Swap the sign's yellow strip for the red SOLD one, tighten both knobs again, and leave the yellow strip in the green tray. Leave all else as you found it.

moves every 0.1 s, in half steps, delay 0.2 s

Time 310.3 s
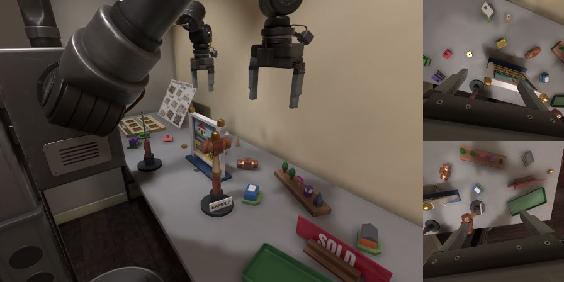C523 R537530380500600500561500421110e518455320 L490541493500600500561500421110e427464494

hold
R500496500 L500496500
R500484500e500486500 L500486500e500486500
R500470500e500470500 L500470500e500470500
R498454500e500456500 L498454500e500456500
R498444498e496448501 L498444500e499450496
R498444500e496448501 L498444500e499450496
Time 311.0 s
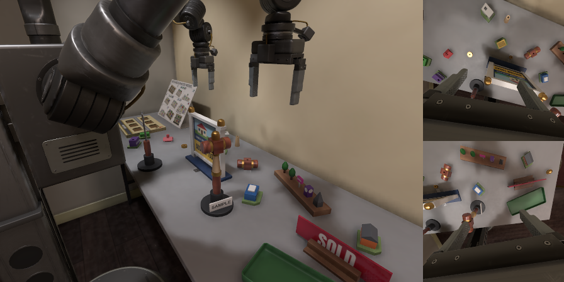C523 R537527380500600500561500421110e518452320 L490538493500600500561500421110e427461494

R500450500e498452500 L500448500e500452498
R500458500e502456500 L500456500e500456500
R502456500e502456500 L502456500e500454500
R500454500e500454500 L500454500e500454500
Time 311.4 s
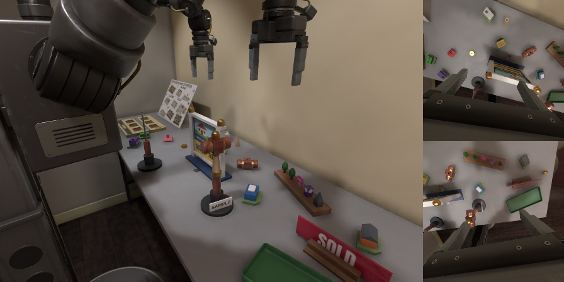C523 R537517380500600500561500421110e517442320 L490527493500600500561500421110e427452493

R500454500e500454500 L498456498e500454500
R498454500e500454500 L498454500e500454500
R498456500e500454500 L500454500e500454500
R500458500e502456500 L500456500e500456502
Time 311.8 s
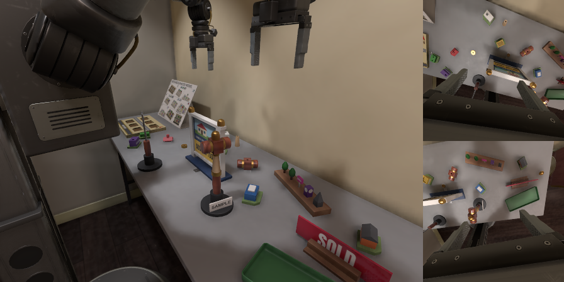C523 R537508380500600500561500421110e517433320 L490519493500600500561500421110e427443493

R500464500e504460499 L500466500e501460504
R500476500e506472499 L500478500e501472506
hold
hold
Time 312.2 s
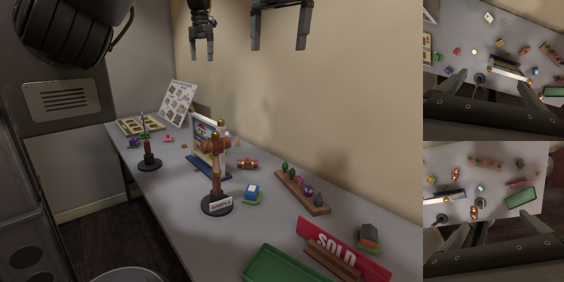C523 R537500380500600500561500421110e517425320 L490510493500600500561500421110e427434494

hold
hold
hold
hold
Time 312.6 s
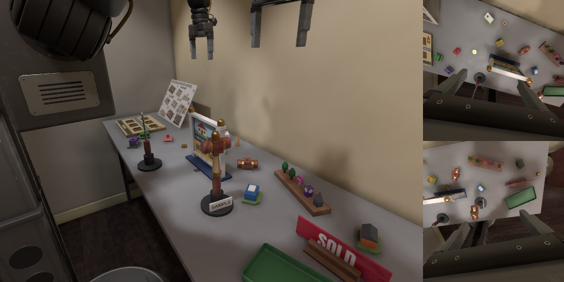C523 R537499380500600500561500421110e518423320 L490509493500600500561500421110e427432494

R500498498
R503496493500502500500
R506494487502504500500
R510492478504508499500
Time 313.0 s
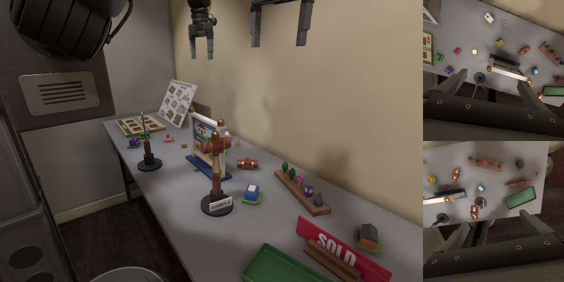C523 R537499380500600500561500421110e518423320 L490509493500600500561500421110e427432494

R513490469506510497500e487498464
R513488461506512497500e482496457
R514488453508514499500e480500447
R515488446508516499500e481506439
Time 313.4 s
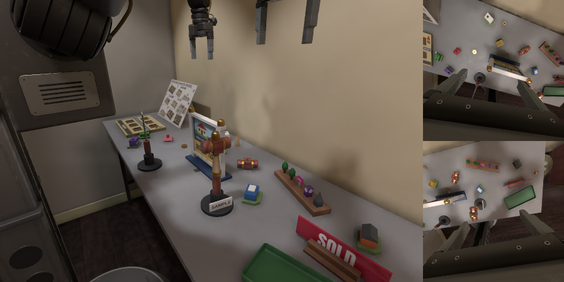C523 R539497375501600503557502418110e517424316 L490509493500600500561500421110e427432494

R516490442510518498500e477510433
R513492439512518500500e474516427
R510498435514520501500e473524422
R506502436517520503500e473532420
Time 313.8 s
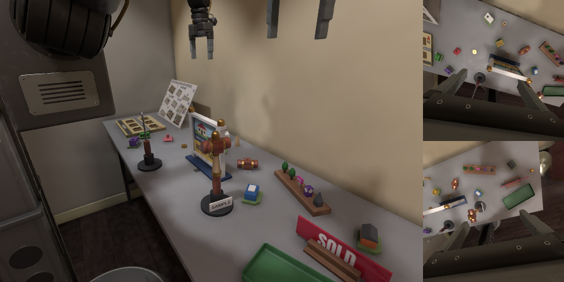C523 R542495364503600509547506412110e513424304 L490509493500600500561500421110e427432494

R504508436517520505500e475540417
R501516441520518507500e475550419
R496524448521518506500e477560419
R492530459522516508500e480570424
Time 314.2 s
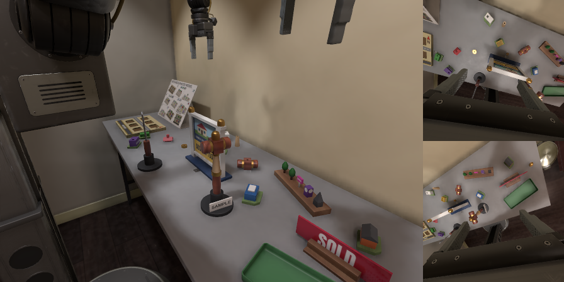C523 R543496350502598522533520408110e506433284 L490509493500600500561500421110e427432494

R488536468525512512500e485578432
R485542483525508514500e493588440
R482546499527506513500e499594449
R478550514527502515500e507600462
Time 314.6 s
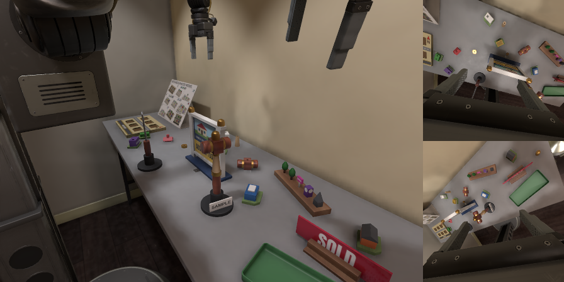C523 R542502344498593536524535410110e503444273 L490509493500600500561500421110e427432494

R475548531527496515500e516604475
R472544548525492516500
R467540563525488514500e532596506
R465532574523484512500e540590519
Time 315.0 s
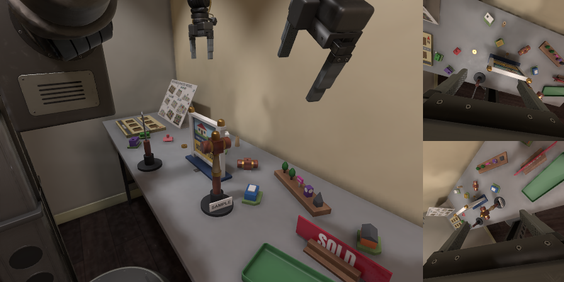C523 R537512348490584553520554418110e504464264 L490509493500600500561500421110e427432494

R459526585522478510500e549590532
R454518592520474510500e557580546
R451508597518472507500e560566560
R447498597515470503500e561544568
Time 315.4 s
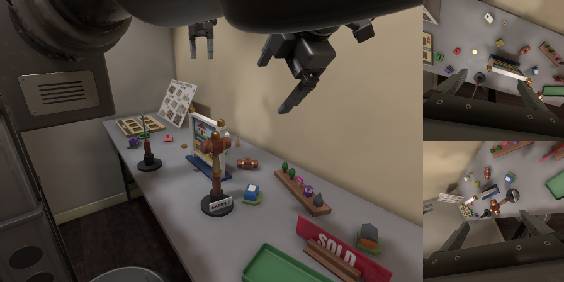C523 R530518363476574563524567430110e512482268 L490509493500600500561500421110e427432494

R442494596511468502500e561528578
R437490591508466499500e563516586
R436486583505466495500e559502589
R437484575503466493500e551488588
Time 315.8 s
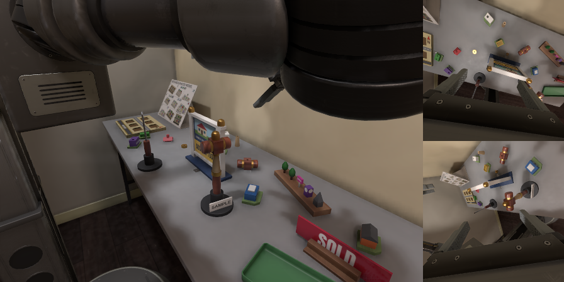C523 R520518381461567562535574442110e524492281 L490509493500600500561500421110e427432494

R437484567501466492500e547474589
R439486556498468488500e540464586
R442488547497470486500e533458579
R448488538495474485500e524454577
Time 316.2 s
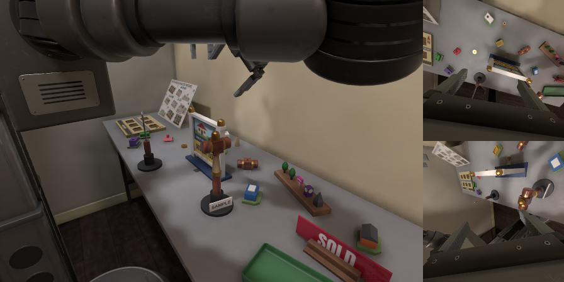C523 R507515396451569553551572453110e535491298 L490509493500600500561500421110e427432494

R453490531493476483500e522448573
R458492524493478483500e512442567
R465496519493480483500e507440558
R470498514493482483500e502444555
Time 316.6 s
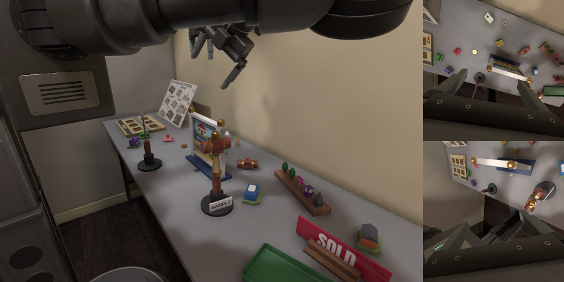C523 R497513404451577539568563462110e541479317 L490509493500600500561500421110e427432494

R476498511491484483500e501446551
R479498506491486485500e498450543
R485498505494490487500e496456533
R488500502494492489500e496464525
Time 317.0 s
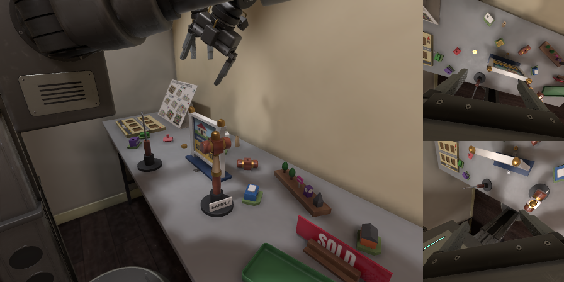C523 R492513406455584531577554467110e541471325 L490509493500600500561500421110e427432494

R492500501494494491500e496470521
R494500499497496492500e495478515
R496500501497498496500
R498500500500498498500
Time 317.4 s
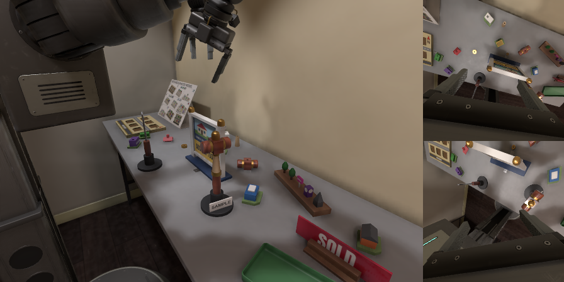C523 R490513406460588525583547469110e540463331 L490509493500600500561500421110e427432494

hold
hold
R502504502498500498460 L498504498500522500460
R503510508498502498460 L495512497500546500460
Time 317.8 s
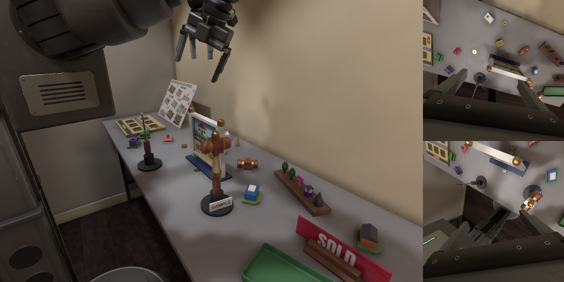C523 R489513407461589524584545469110e540461332 L490509493500600500561500421110e427432494

R506516513495504497460 L493520497500576500460
R509522517495504495460 L491526498500598500460e492490499
R512526520493504493467 L491528496500614500460e491486498
R513532524492506491500e496486535 L491528494500618500466e491486496
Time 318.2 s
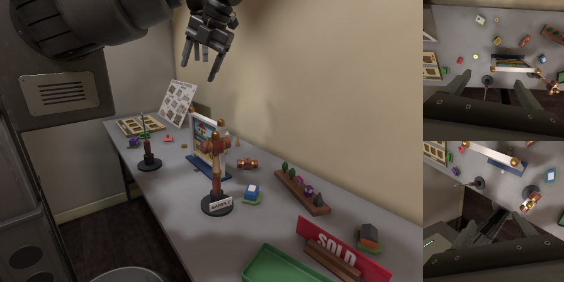C523 R490515408463590523584543467071e540462334 L489512493500600500529500404087e426432494

R515536528492506489500e493478540 L491528494500618500500e494498503
R518538529492508489500e493484542 L489528494500618500500e496506509
R518538529490508490500 L489528496500618500500e497514517
R518538529490508490500 L491530496500618500500
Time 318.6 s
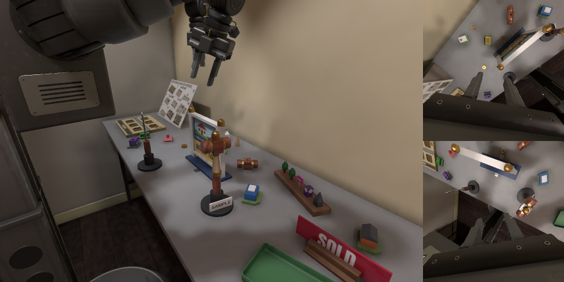C523 R493522413469593519585536462046e540459342 L487517491500600500452500412046e425430494

R518540529492508489500e491494550 L491532496500618500500e500514512
R520540529492508489500e488486547 L493530493500618500500e499508508
R520540529492508487500e487488549 L490528492500620500500e501516514
R518538529492508487500 L491528494500620500500e500514512
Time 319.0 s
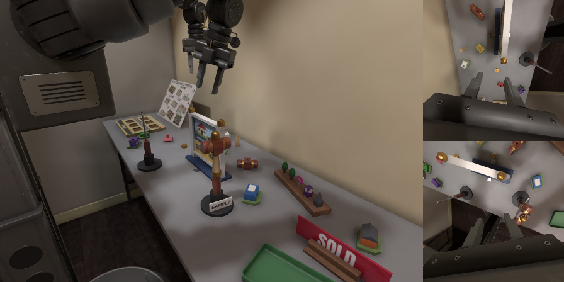C523 R497531419477596514585527454046e538458354 L485524490500600500402500483046e425433497

R516538530492508489500 L489530496500618500500e501518516
R518538531492508489500 L491530496500618500500e502512510
R520540531492508487500 L491530494500620500500e500516512
R518540529492508487500e483502552 L491530494500618500500e502514510
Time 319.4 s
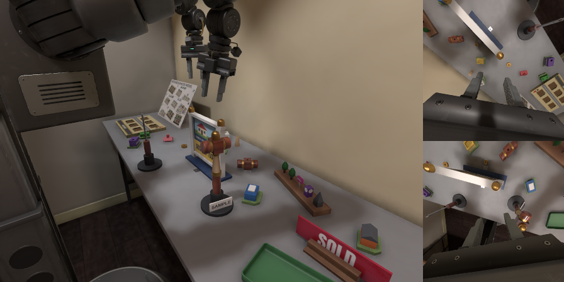C523 R501538425485598509584518449046e536459364 L483530489500600500419500559046e425436500

R518538529494508489500e479492551 L491528494500618500500e503518514
R518536529494508489500e478494549 L491528496500618500500
R517534525494506489500 L489528494500618500500e502516510
R515532524494506489500 L491530494500620500500e501514508
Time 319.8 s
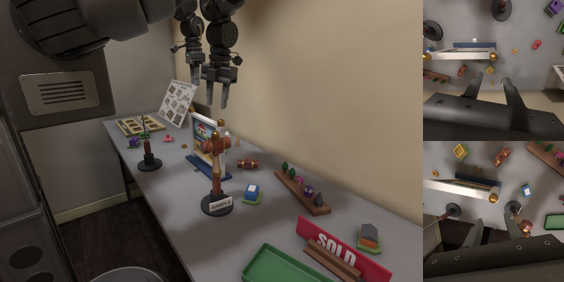C523 R504545430492600505582510444046e533459372 L482535488500600500476500597046e426438501

R511524518497506492500 L491530494500620500500e501522514
R509520517497504494500 L491530496500620500500e504518509
R508514511497502494500 L491528494500618500500e503524514
R503510508 L491528494500618500500e503516508
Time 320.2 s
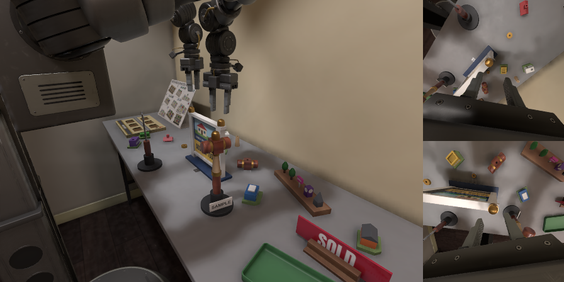C523 R507551435498600501580502440046e530461381 L480542487500600500563500578046e426443503

R503506504500502498500 L491528494500618500500e504520509
L489530494500618500500e505518507
L491528494500614500500
L491528496500608500500
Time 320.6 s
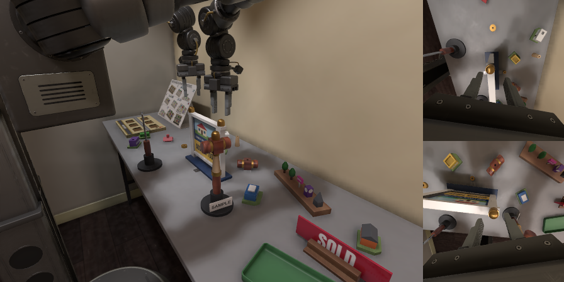C523 R508553436500600500580500440046e529462383 L478547486500600500598500520046e427445504

L493520495500586500500
L495514497500562500500
L498506498500534500500
hold
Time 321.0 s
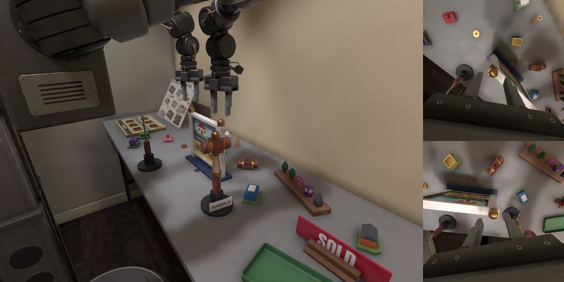C523 R508553436500600500580500439046e529462383 L477552485500600500589500455046e428447505

L500500500
hold
hold
R498510500500506500500 L500512498500510500500
R498524498500514500500 L500526498500522500500
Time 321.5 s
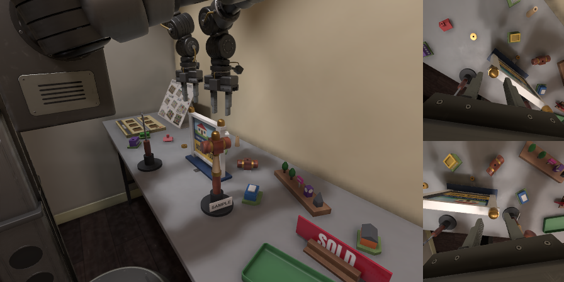C523 R508553436500600500580500439046e529462383 L476552485500600500584500446046e428447504

R498536498500520500500 L500538498500530500500
R500538500500520500500 L502538498500532500500e520508486
R500534502500518500500e511552502 L502536498500530500500e529482458
R500526500500516500500e514570497 L500528498500526500500e535462437
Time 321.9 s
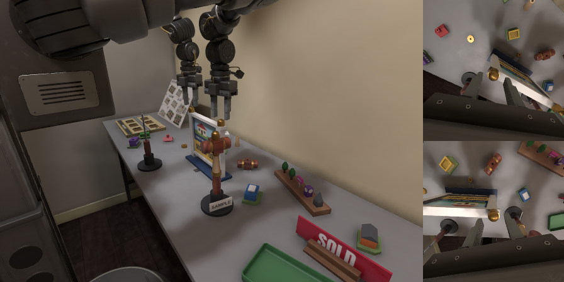C523 R508557436500600500573500432046e529465384 L476557485500600500576500435046e430449504

R501516496e511556496 L500516498e523470451
Re506526497 L500504498500506500500
R500500500
R496500503500500498460 L498500502500500500460
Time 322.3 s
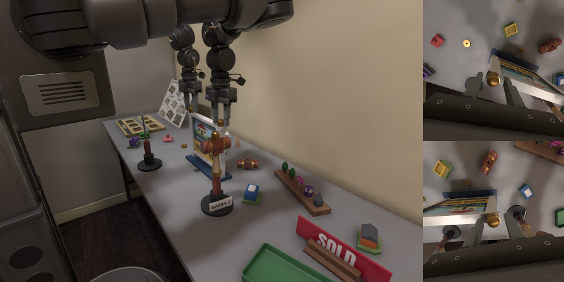C523 R508562436500600500567500426046e531476384 L477562484500600500566500425046e435445495

R498500502500500498460 L498502502500500500460
R500500500500500500460 L500500500500500500460
R502500498500500500462 L500498498500500500465
hold
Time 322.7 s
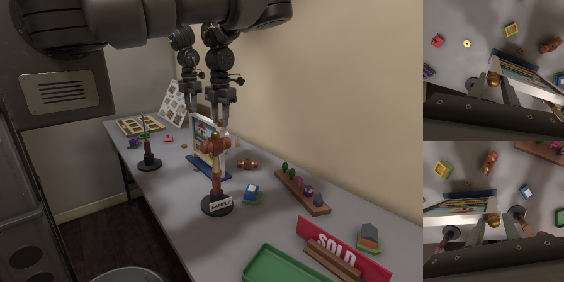C523 R507562436500600500567499426031e531476384 L476563485500600500565500424028e436445495

hold
hold
hold
hold
hold
